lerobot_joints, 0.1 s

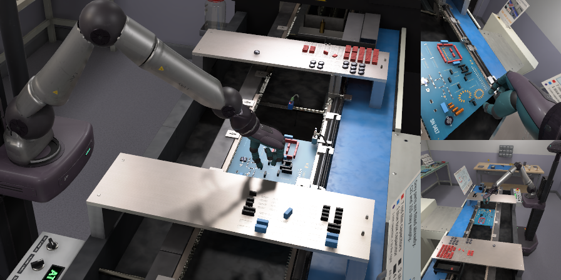R joints 0 39 20 93 -11 13 -8, 621 192 251, 3 0 -100, 87 49 2, 12, tips 15 28 124, 15 66 125, 7 45 73, -10 41 65, -21 39 60. Torso joints 744. Base. Camera 826 -1076 1196, -22 79 -57, 96 28 1
{"j1.pos": 0.1, "j2.pos": 38.7, "j3.pos": 20.5, "j4.pos": 93.2, "j5.pos": -10.9, "j6.pos": 12.7, "j7.pos": -7.9, "grip.pos": 13, "thumb_x.pos": 15.1, "thumb_y.pos": 27.8, "thumb_z.pos": 124.4, "index_x.pos": 15.4, "index_y.pos": 65.5, "index_z.pos": 125.2, "middle_x.pos": 6.6, "middle_y.pos": 44.6, "middle_z.pos": 72.6, "ring_x.pos": -9.8, "ring_y.pos": 40.9, "ring_z.pos": 65.4, "little_x.pos": -21.3, "little_y.pos": 39.2, "little_z.pos": 59.6, "t1.pos": 744.5, "forward.pos": 0.0, "left.pos": 0.0, "turn_left.pos": 0.0}

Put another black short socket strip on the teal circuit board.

{"j1.pos": 15.4, "j2.pos": 41.8, "j3.pos": 38.0, "j4.pos": 90.2, "j5.pos": -11.7, "j6.pos": 20.7, "j7.pos": -24.2, "grip.pos": 13, "thumb_x.pos": 15.0, "thumb_y.pos": 27.9, "thumb_z.pos": 124.3, "index_x.pos": 15.3, "index_y.pos": 65.3, "index_z.pos": 125.2, "middle_x.pos": 6.6, "middle_y.pos": 43.7, "middle_z.pos": 73.3, "ring_x.pos": -9.8, "ring_y.pos": 39.9, "ring_z.pos": 65.8, "little_x.pos": -20.7, "little_y.pos": 39.3, "little_z.pos": 59.0, "t1.pos": 744.4, "forward.pos": 0.0, "left.pos": 0.0, "turn_left.pos": 0.0}
